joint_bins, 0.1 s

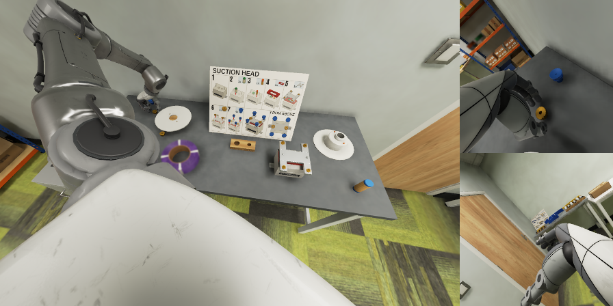R joints 165 90 112 140 -61 -88 -115, 378 -477 327, 94 30 -17, 31 -95 7, 104, tips 9 -10 133, 25 112 135, 7 113 135, -11 113 131. L joints 67 91 -120 66 -95 55 -65, 379 804 26, 0 0 -100, 44 -90 0, 41, tips 14 -22 134, 26 -79 135, 7 -79 135, -11 -43 71. Torso joints 780. Base. Head 38 57. Camera 109 45 615, 43 34 -84, 62 -79 0

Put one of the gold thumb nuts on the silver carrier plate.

128 128 128 128 128 128 128 255 128 128 128 128 128 128 128 128 128 128 128 128 127 127 128 127 129 127 128 101 128 128 128 128 128 128 128 128 128 128 128 128 128 128 128 128 128 128
